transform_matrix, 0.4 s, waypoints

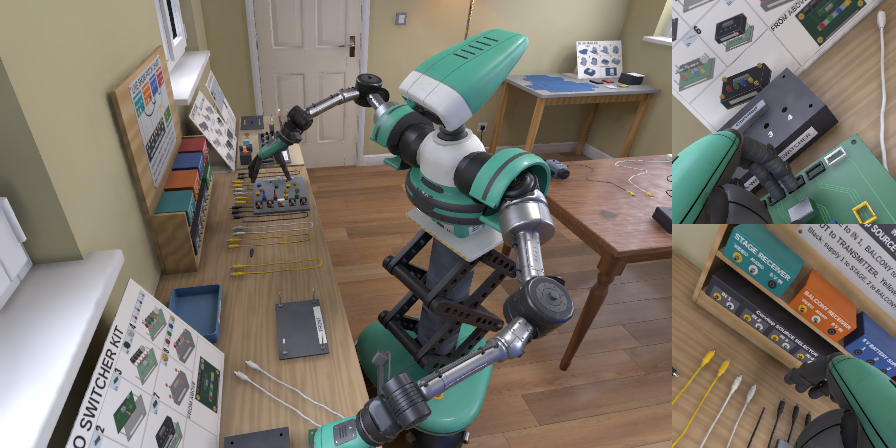R 416 -433 200, 1 0 -100, 92 -39 1, 96, tips 15 -12 123, 21 106 124, 4 106 125, -13 107 122, -28 104 102. L 658 400 54, 1 0 -100, -90 43 -1, 25, tips 15 -27 124, 24 -67 125, 6 -68 125, -10 -40 66, -21 -39 60. Base. Camera 855 728 805, -43 -72 -54, -86 51 1
right matrix: 0.389 0.921 0.009 0.416 0.921 -0.389 -0.001 -0.433 0.003 0.009 -1.000 0.200; gripper: 0.096; thumb: 0.015 -0.012 0.123; index: 0.021 0.106 0.124; middle: 0.004 0.106 0.125; ring: -0.013 0.107 0.122; little: -0.028 0.104 0.102
left matrix: -0.433 -0.902 0.008 0.658 -0.902 0.433 -0.004 0.400 0.000 -0.009 -1.000 0.054; gripper: 0.025; thumb: 0.015 -0.027 0.124; index: 0.024 -0.067 0.125; middle: 0.006 -0.068 0.125; ring: -0.010 -0.040 0.066; little: -0.021 -0.039 0.060
base: 0.000 0.000 0.000

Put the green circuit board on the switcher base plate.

right matrix: 0.387 0.922 0.011 0.416 0.922 -0.387 -0.001 -0.433 0.003 0.010 -1.000 0.200
left matrix: -0.434 -0.901 0.005 0.659 -0.901 0.434 0.004 0.399 -0.006 -0.003 -1.000 0.032; gripper: 0.026; index: 0.023 -0.067 0.125; middle: 0.006 -0.067 0.125
